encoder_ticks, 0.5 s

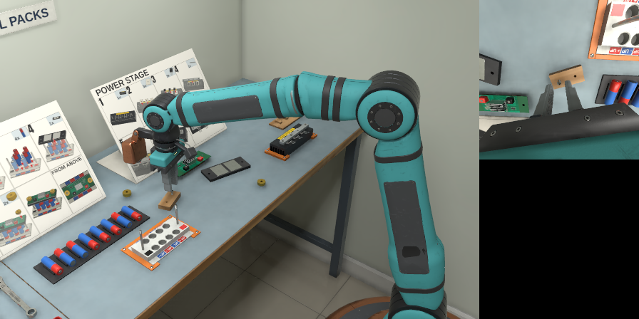R joints -62 12 95 0 73 2, 390 624 53, 1 0 -100, -87 50 -1, 24. Camera -718 566 850, 83 -10 -55, -13 -99 -1
1339,2180,3130,2043,2879,2075,24

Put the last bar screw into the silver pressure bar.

1340,2184,3145,2043,2860,2074,24
